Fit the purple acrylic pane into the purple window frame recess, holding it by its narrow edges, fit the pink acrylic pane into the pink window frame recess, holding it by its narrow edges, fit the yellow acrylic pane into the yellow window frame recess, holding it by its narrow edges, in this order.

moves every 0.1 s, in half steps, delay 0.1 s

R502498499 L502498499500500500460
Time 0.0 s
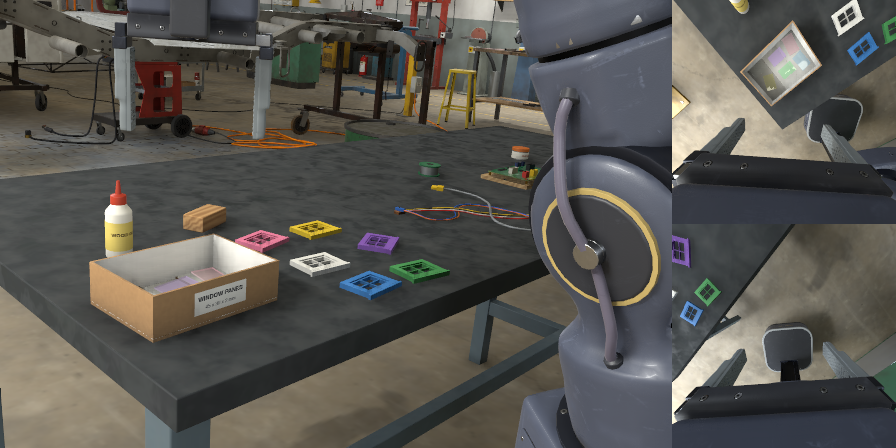C517 R592522446500600500600500506110e644444391 L469526412500600500600500506110e514442353

L502506504500496500460
L499518512499488498460
R503500496 L492532521496480497500
L489542532496472495500
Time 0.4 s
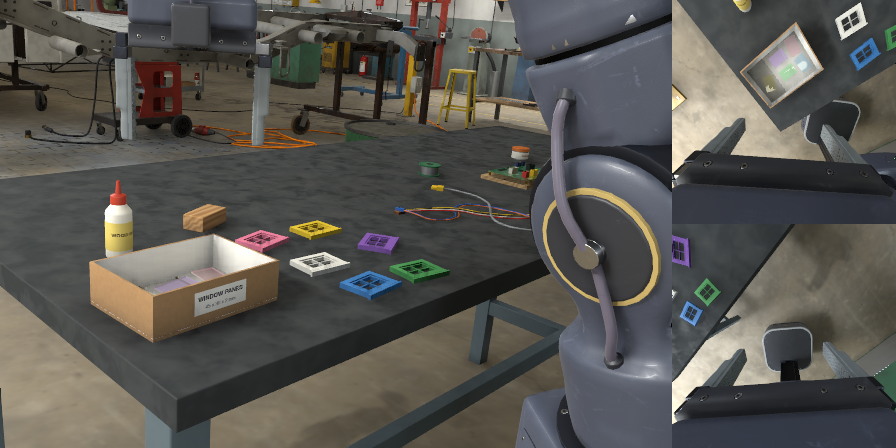C517 R592522446500600500600500506110e644444391 L468530415502600499599499515094e511444357

L489552538495468494460
L489556543495466494468
L488556544495464494500
L487556542493464495500
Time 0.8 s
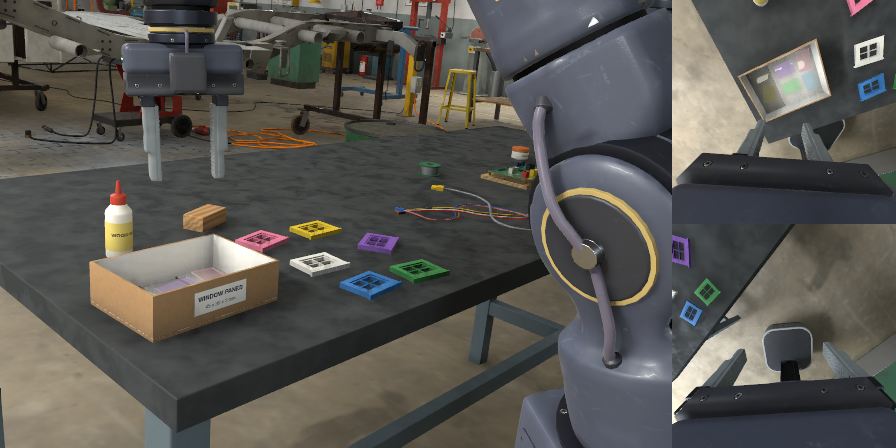C517 R592522446500600500600500506110e644444391 L465543425508600495591495540048e504452371

L489556541494464496500
L489556543496464495500
L489554541496466495500
L489548536496470495500
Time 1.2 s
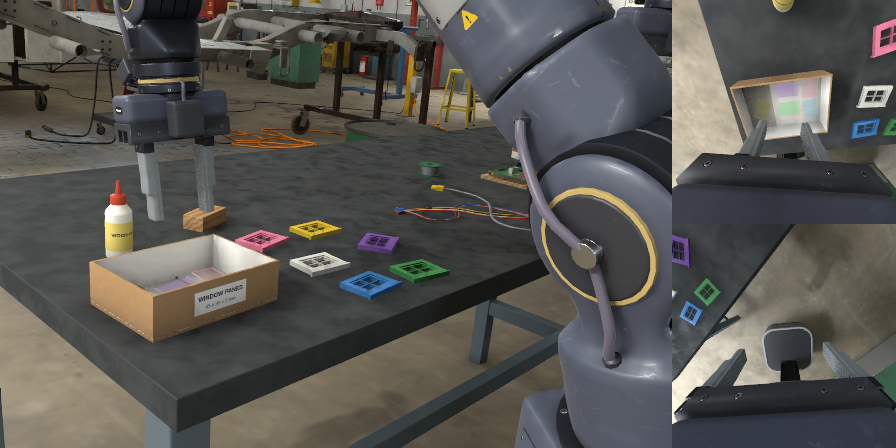C517 R592522446500600500600500506110e645444391 L461556435514599493577494564048e498462384

L493536528498476496500
L495524518499484498500
L498512510499490498500
hold
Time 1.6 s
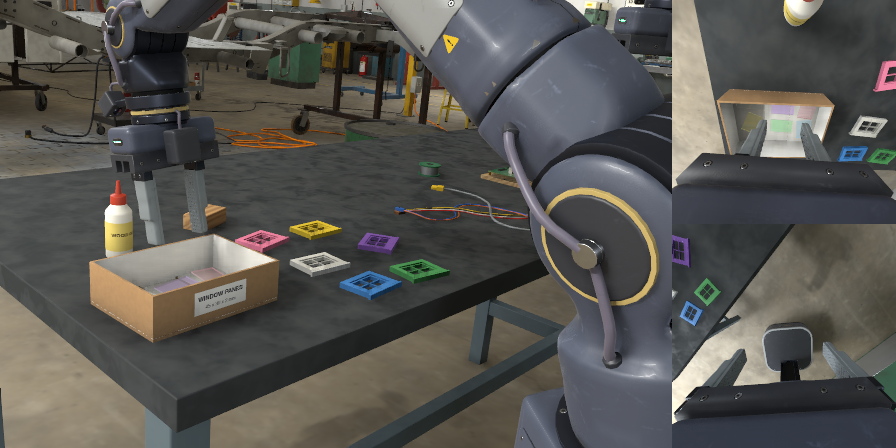C517 R592522446500600500600500506110e645444391 L460562440517598493567493574048e495469389

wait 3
R502498499
L503496496
hold
hold
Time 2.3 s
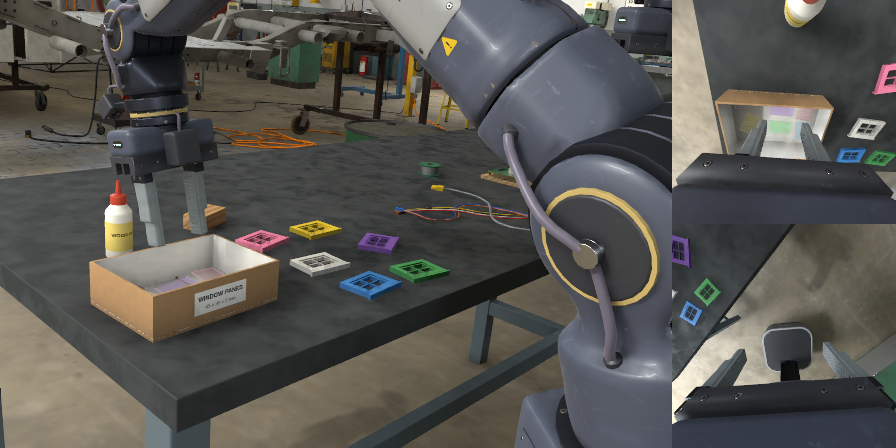C517 R592522446500600500600500506110e644444391 L460562439518598493567493574048e495469389

L502500499
L501514497501500502500
L499530498
L499542498
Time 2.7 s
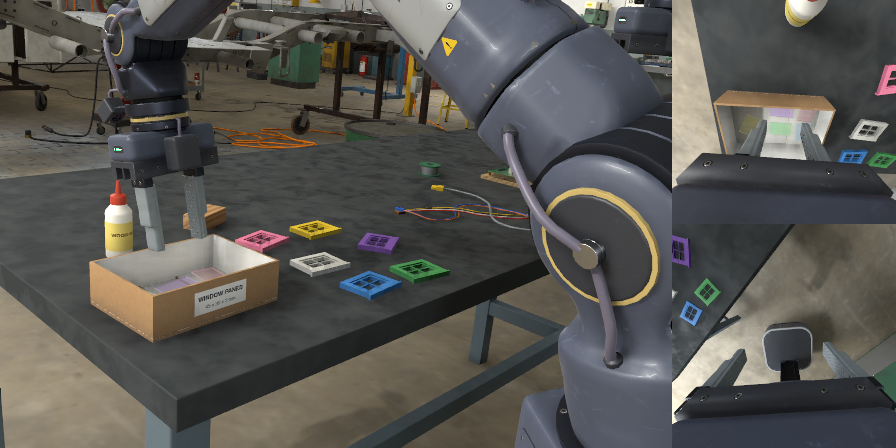C517 R592522446500600500600500506110e644444391 L460565439517598494567493574048e495470390

L502546499
L504538498
L502526499
L501514497
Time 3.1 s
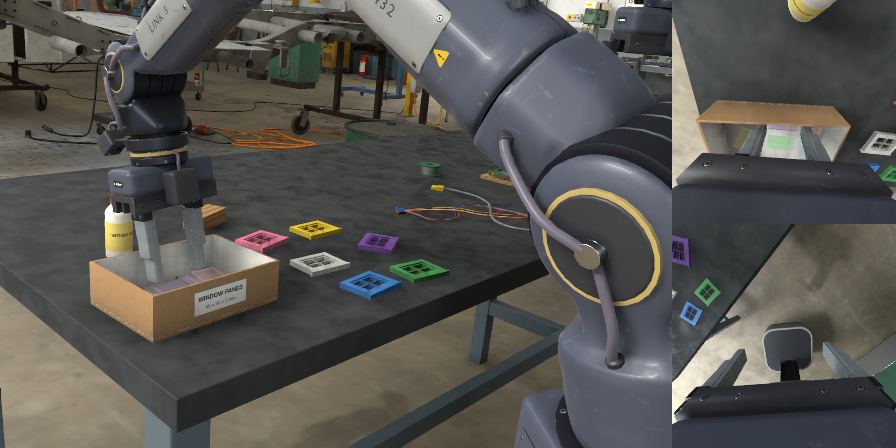C517 R592522446500600500600500506110e645444391 L460574439517598494567493574048e493474392

hold
hold
hold
L502502499
L502506499
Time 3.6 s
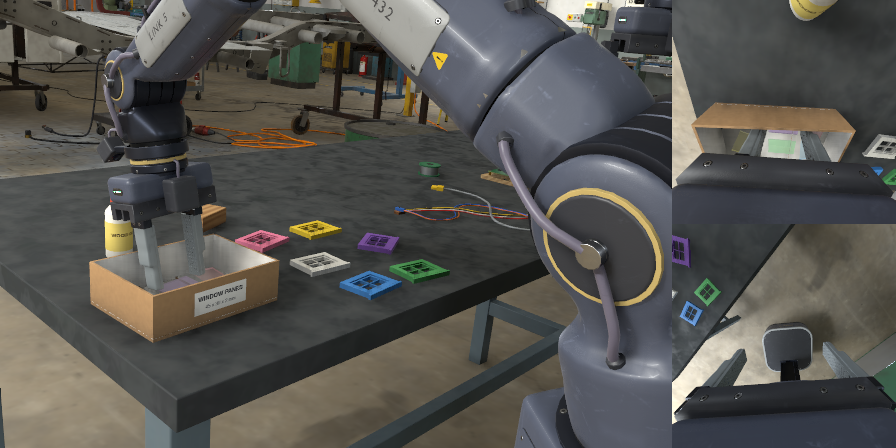C517 R592522446500600500600500506110e645444391 L460575439517598494567493574048e493475392

L501504497498500501500
hold
hold
L504496498500500500497
hold
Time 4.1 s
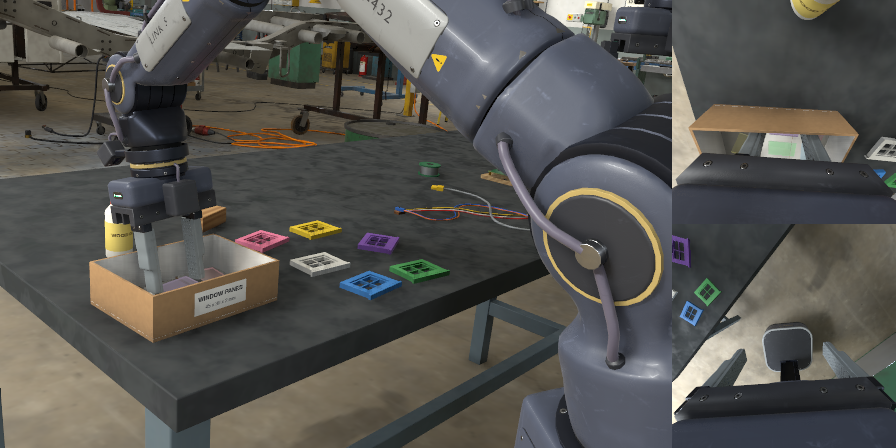C517 R592522446500600500600500506110e645444391 L460576439517598493567494574048e493476393

L502498499
L502498499500500500497
hold
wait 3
L501478497
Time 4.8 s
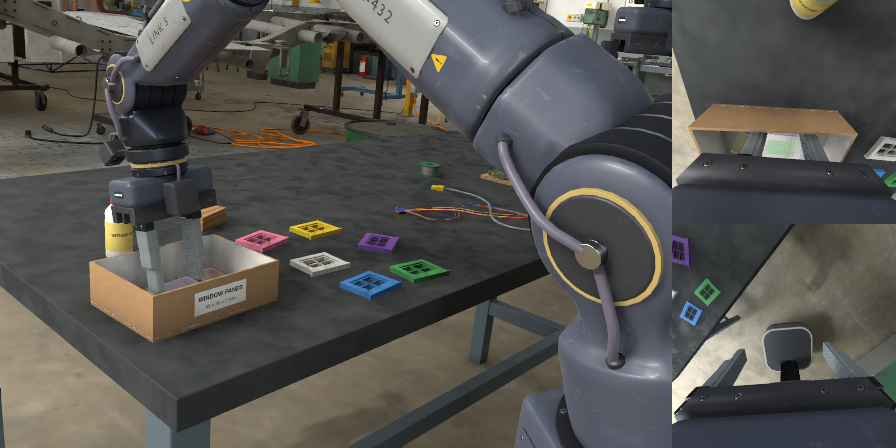C517 R592522446500600500600500506110e645444391 L460576439517598493567494574044e493476393

L501456497
L502436499
L508426503501498502500
L525432519501492502500
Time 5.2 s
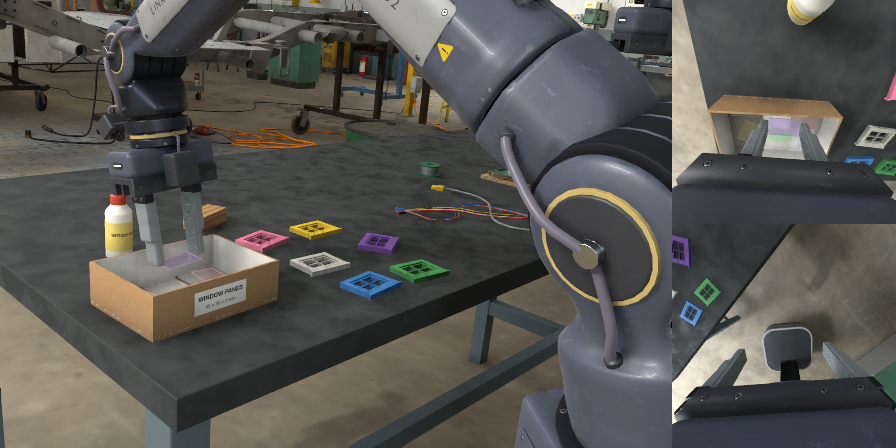C517 R592522446500600500600500506110e645444391 L460563440516598493566494575044e495469390

L547450538501486502500
L563476552499484503500
L573498560499486503500
L576510561501486502500
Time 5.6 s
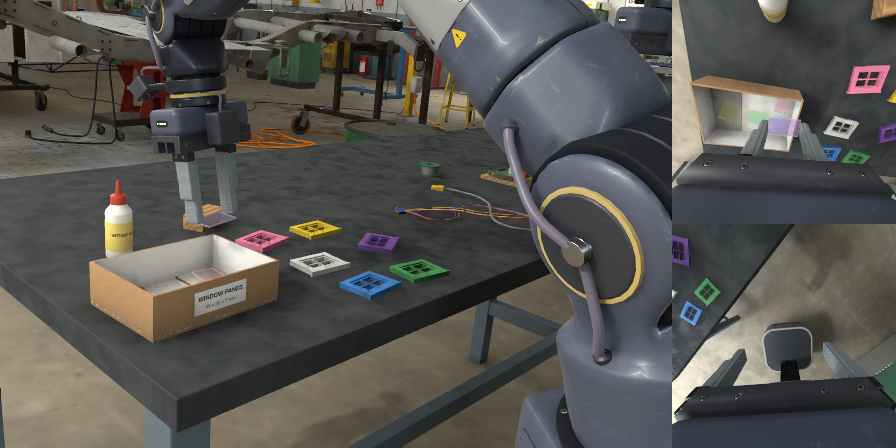C517 R592522446500600500600500506110e644444391 L472558451515599494558496581044e502467394

L577510563501486502500
L574508562499486503500
L578508565501486502500
L577508563501486502500
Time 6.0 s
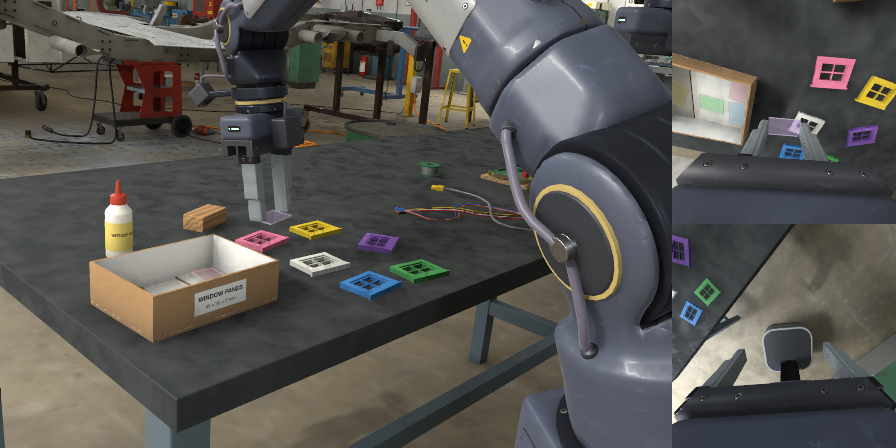C517 R592522446500600500600500506110e644444391 L489560466514599496549497587044e509469402

L577508563502486504500
L574510562502486504500
L576510561501486502500
L576508561501486502500
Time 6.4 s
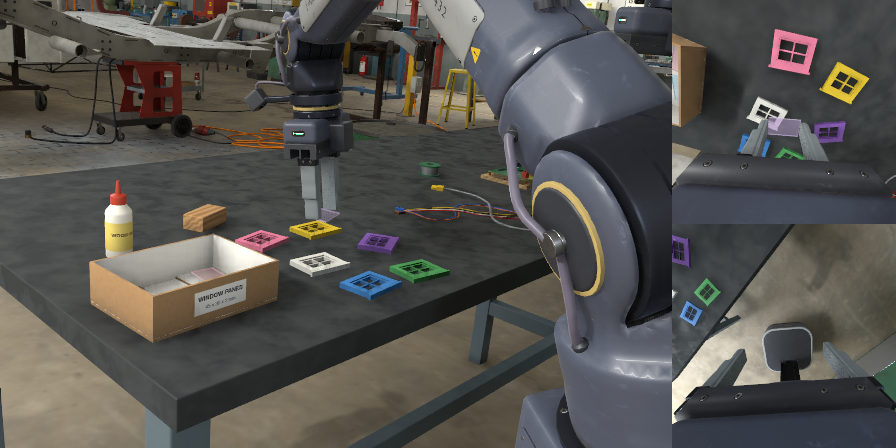C517 R592522446500600500600500506110e644444391 L505563480512599497539498592044e518474412

L573508560501486502500
L569512556501486502500
L556518547502486504500
L539520530501490502500
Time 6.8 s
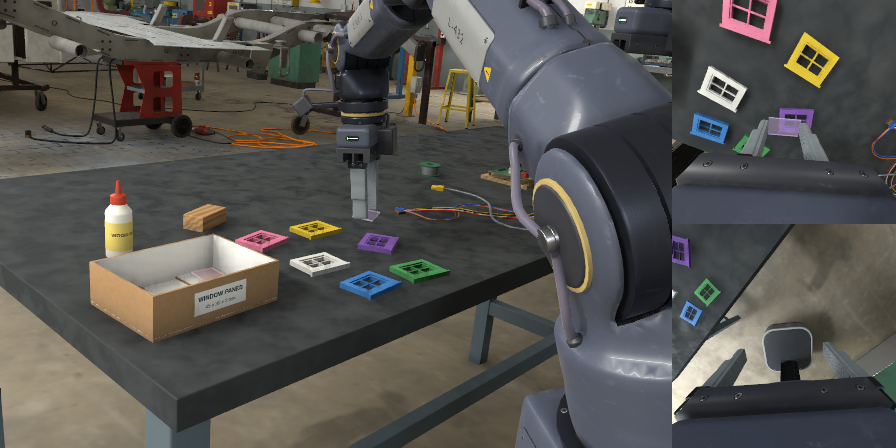C517 R592522446500600500600500506110e644444391 L519566493511599499528498596044e527483420

L521520516
L509510505500498500500
hold
hold
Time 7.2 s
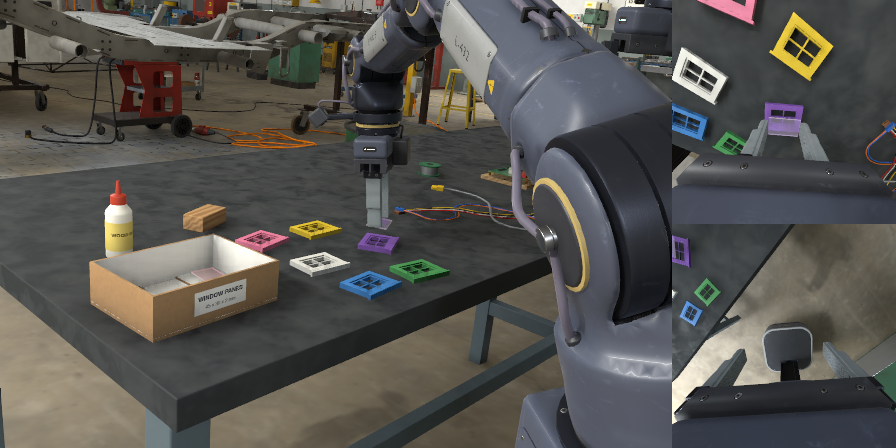C517 R592522446500600500600500506110e645444391 L522569495510599498526499597044e529486422

hold
L499512498502500499500
L499526498
L501526497502500499500
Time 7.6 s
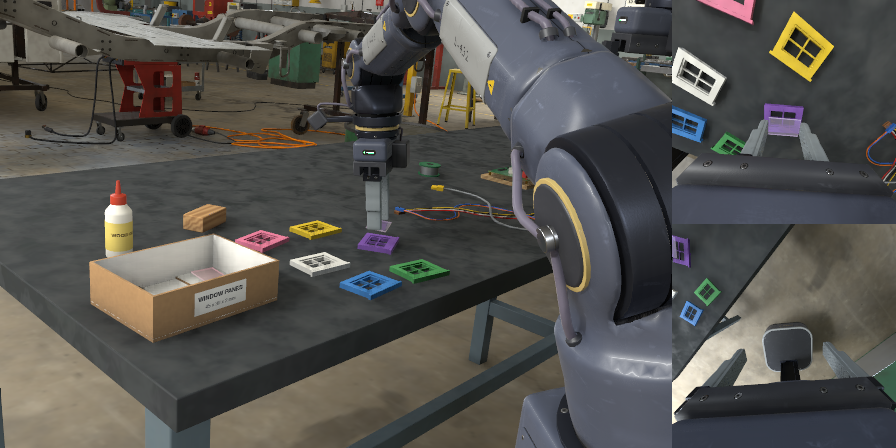C517 R592522446500600500600500506110e644444391 L522572495511599499526498597044e528487423

L501518497
L501508497
hold
hold
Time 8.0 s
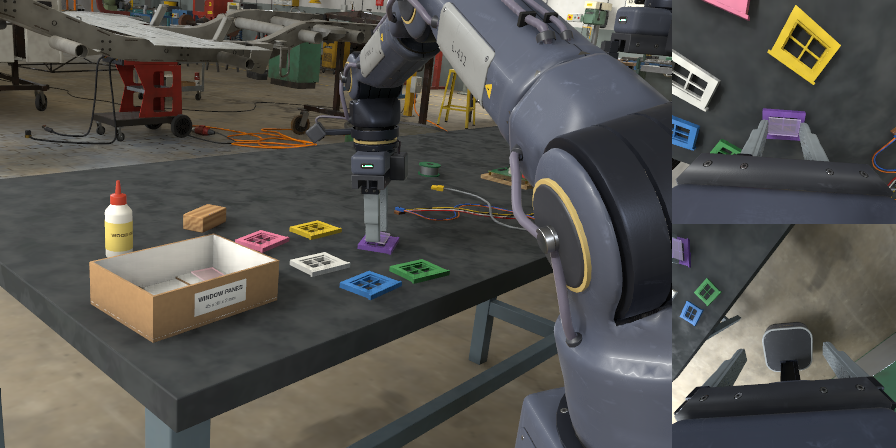C517 R592522446500600500600500506110e644444391 L522574496511599500526497597044e528488423

hold
L503502496
L503504496
L501504497
hold
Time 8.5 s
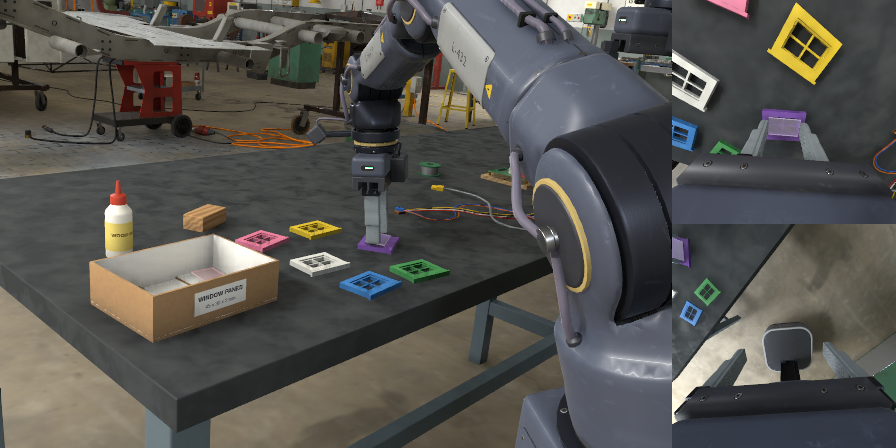C517 R592522446500600500600500506110e644444391 L522575495511599500526497597044e528489423

hold
L502498495
L502498495498500501500
L500498496
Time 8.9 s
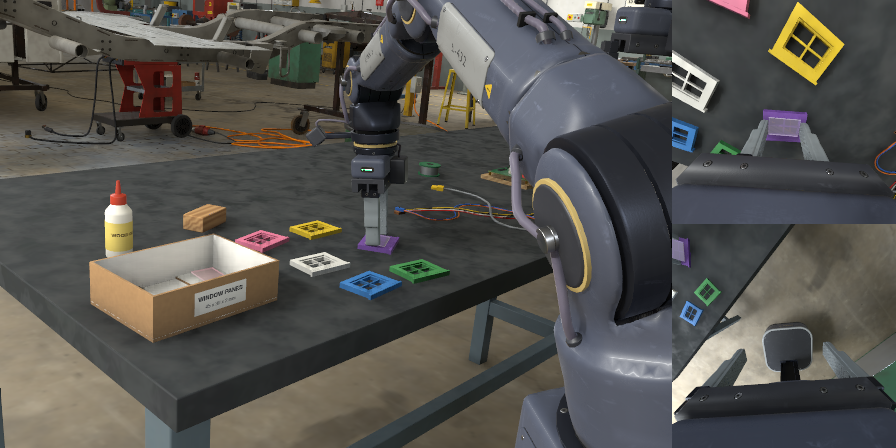C517 R592522446500600500600500506110e644444391 L522576495511599499526498597044e528489423

L501500497496500500500
L503500496494500501500
L503500496496500500500
L504498498496500497500
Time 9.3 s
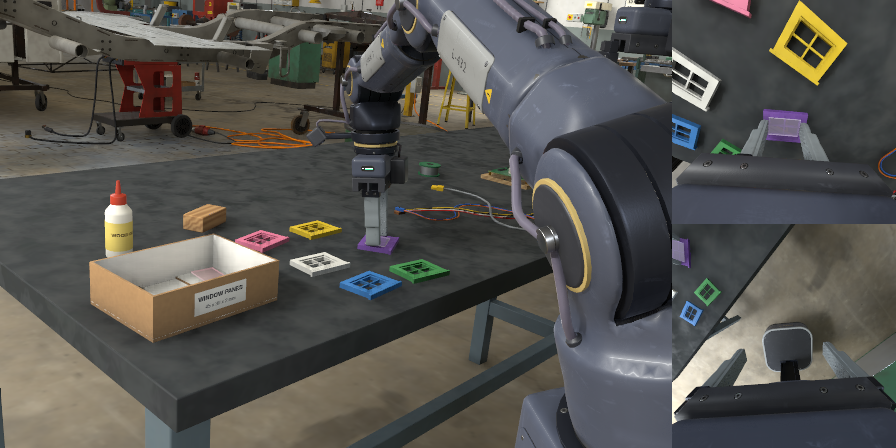C517 R592522446500600500600500506110e644444391 L522576495511599496526501597044e528491424

L503498496497500495500
L503498496499500494500
hold
L502500499498500496500
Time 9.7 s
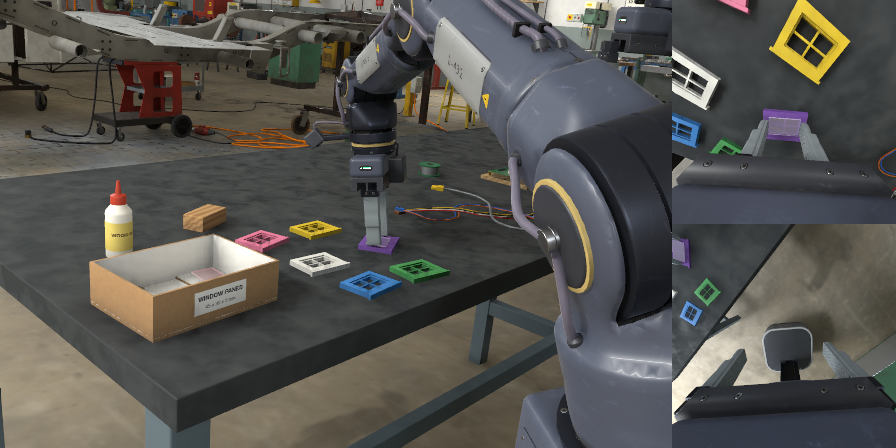C517 R592522446500600500600500506110e644444391 L523576495515599495526501597044e527493424

hold
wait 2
L501500497500500500508
hold
hold
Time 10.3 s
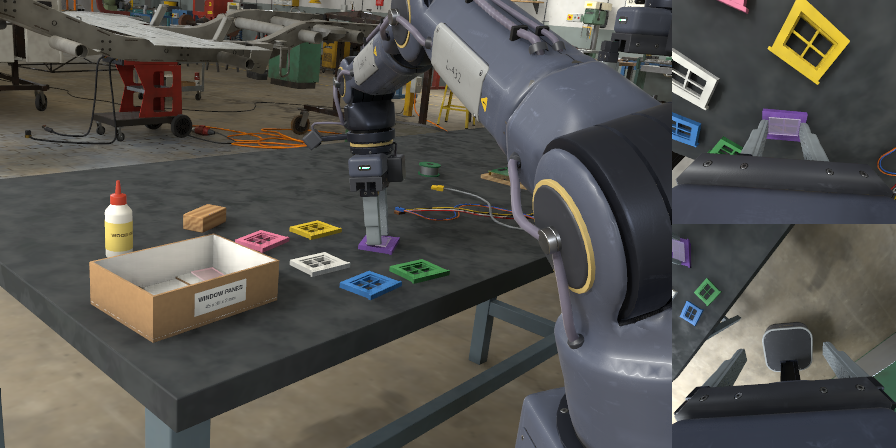C517 R592522446500600500600500506110e644444391 L523576495516599494526502597044e527494425

hold
hold
hold
L501480497501500502463
L499458494501504502500
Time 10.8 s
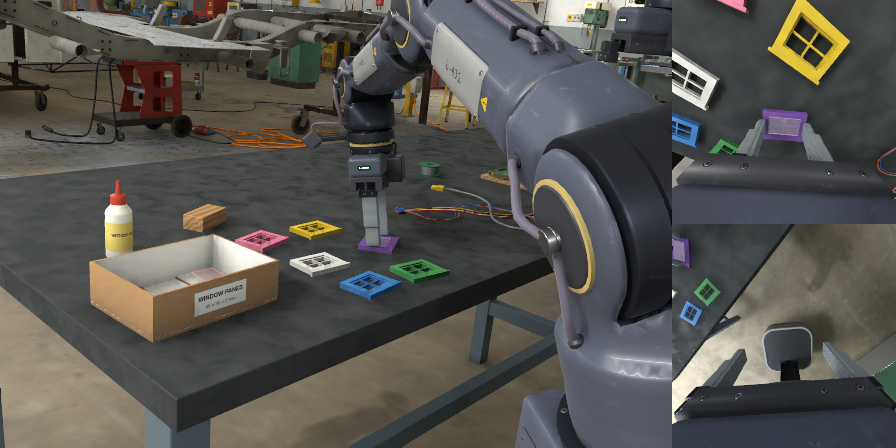C517 R592522446500600500600500506110e644444391 L522576495516599494526502597052e527493424

L488438484502510504500
L473432471504514505500
L454446451504516505500
L440468435503518505500
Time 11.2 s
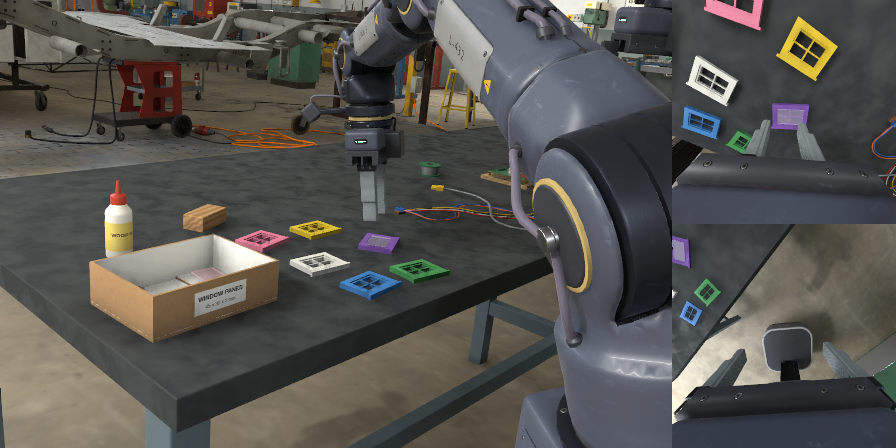C517 R592522446500600500600500506110e644444391 L518563490513599495534500594024e524480418

L433484430503518505500
L432490428503516505500
L432492428503514505500
L432490428503516505500
